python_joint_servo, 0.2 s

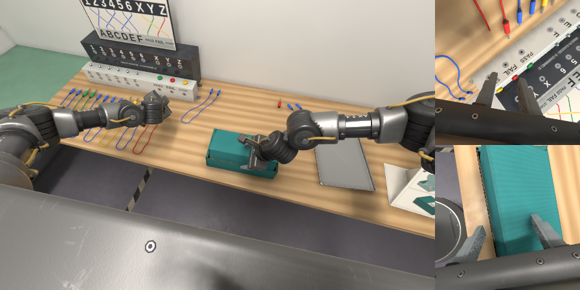R joints 77 19 -113 107 -40 -32 -109, 476 -24 112, 28 38 -88, 95 0 31, 78. L joints 53 46 -85 90 -3 -59 38, 670 377 130, 78 27 -57, 31 62 72, 34. Torso joints 861. Base. Camera 117 14 743, 52 10 -85, 20 -98 0
right.servo_j([1.351, 0.325, -1.969, 1.865, -0.691, -0.561, -1.906])
right.gripper.move(0.078)
left.servo_j([0.921, 0.805, -1.475, 1.565, -0.057, -1.030, 0.671])
left.gripper.move(0.034)
torso.move(0.861)
base.move(0.000, 0.000, 0.000)

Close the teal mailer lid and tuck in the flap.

right.servo_j([1.361, 0.320, -1.949, 1.830, -0.745, -0.423, -1.855])
left.servo_j([0.913, 0.804, -1.454, 1.561, -0.074, -1.031, 0.695])
